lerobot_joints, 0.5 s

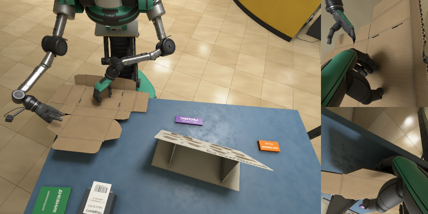R joints 60 14 9 37 54 -85 92, 689 -212 854, 37 93 0, 1 0 -100, 60, tips 15 9 124, 21 84 125, 4 84 125, -13 85 122, -27 88 109. L joints 47 24 -58 102 37 -59 -11, 497 -48 800, 27 3 -96, -39 92 -8, 41, tips 12 -19 124, 21 -74 125, 4 -75 125, -13 -75 122, -28 -77 109. Torso joints 227. Base. Camera 1080 217 1631, -52 6 -85, 5 100 4
{"right_j1.pos": 59.5, "right_j2.pos": 13.7, "right_j3.pos": 9.0, "right_j4.pos": 36.9, "right_j5.pos": 54.3, "right_j6.pos": -85.1, "right_j7.pos": 92.5, "right_grip.pos": 62, "right_thumb_x.pos": 14.8, "right_thumb_y.pos": 9.2, "right_thumb_z.pos": 124.5, "right_index_x.pos": 21.0, "right_index_y.pos": 84.0, "right_index_z.pos": 125.5, "right_middle_x.pos": 4.1, "right_middle_y.pos": 84.2, "right_middle_z.pos": 125.3, "right_ring_x.pos": -12.7, "right_ring_y.pos": 84.6, "right_ring_z.pos": 121.7, "right_little_x.pos": -27.1, "right_little_y.pos": 87.7, "right_little_z.pos": 108.9, "left_j1.pos": 46.6, "left_j2.pos": 23.9, "left_j3.pos": -58.1, "left_j4.pos": 101.9, "left_j5.pos": 37.2, "left_j6.pos": -58.9, "left_j7.pos": -10.7, "left_grip.pos": 42, "left_thumb_x.pos": 12.0, "left_thumb_y.pos": -18.6, "left_thumb_z.pos": 123.6, "left_index_x.pos": 20.6, "left_index_y.pos": -73.9, "left_index_z.pos": 125.1, "left_middle_x.pos": 3.9, "left_middle_y.pos": -74.6, "left_middle_z.pos": 125.2, "left_ring_x.pos": -12.9, "left_ring_y.pos": -74.8, "left_ring_z.pos": 121.9, "left_little_x.pos": -27.5, "left_little_y.pos": -76.7, "left_little_z.pos": 109.3, "t1.pos": 227.2, "forward.pos": 0.0, "left.pos": 0.0, "turn_left.pos": 0.0}

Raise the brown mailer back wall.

{"right_j1.pos": 55.1, "right_j2.pos": 13.1, "right_j3.pos": 10.6, "right_j4.pos": 43.8, "right_j5.pos": 56.0, "right_j6.pos": -84.4, "right_j7.pos": 89.5, "right_grip.pos": 62, "right_thumb_x.pos": 15.1, "right_thumb_y.pos": 8.6, "right_thumb_z.pos": 124.7, "right_index_x.pos": 21.0, "right_index_y.pos": 84.2, "right_index_z.pos": 125.5, "right_middle_x.pos": 4.1, "right_middle_y.pos": 84.0, "right_middle_z.pos": 124.9, "right_ring_x.pos": -12.6, "right_ring_y.pos": 84.8, "right_ring_z.pos": 121.7, "right_little_x.pos": -28.1, "right_little_y.pos": 85.8, "right_little_z.pos": 109.8, "left_j1.pos": 45.9, "left_j2.pos": 23.9, "left_j3.pos": -58.4, "left_j4.pos": 100.4, "left_j5.pos": 37.4, "left_j6.pos": -57.3, "left_j7.pos": -11.5, "left_grip.pos": 22, "left_thumb_x.pos": 16.1, "left_thumb_y.pos": -30.3, "left_thumb_z.pos": 122.3, "left_index_x.pos": 20.8, "left_index_y.pos": -68.5, "left_index_z.pos": 124.1, "left_middle_x.pos": 3.9, "left_middle_y.pos": -71.2, "left_middle_z.pos": 124.2, "left_ring_x.pos": -12.9, "left_ring_y.pos": -74.9, "left_ring_z.pos": 121.9, "left_little_x.pos": -27.9, "left_little_y.pos": -77.1, "left_little_z.pos": 109.4, "t1.pos": 226.3, "forward.pos": 0.1, "left.pos": 0.1, "turn_left.pos": 0.0}
